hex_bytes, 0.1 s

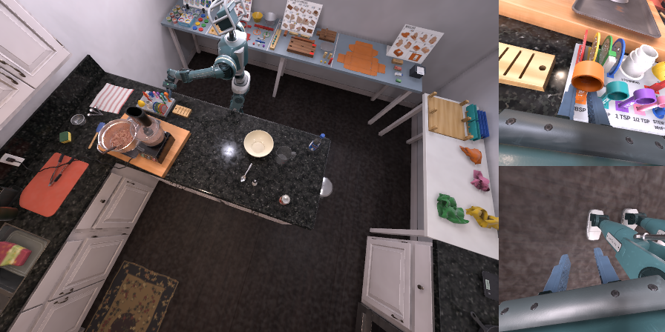R -37 1795 1713, 3 96 -27, 6 -28 -96, 40. L -732 1282 1128, -26 57 -78, -95 0 32, 19. Base. Camera 2273, 2 94 33, 100 -2 0

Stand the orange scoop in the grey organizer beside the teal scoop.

800800800800800800A21800800800800800800E69800800800
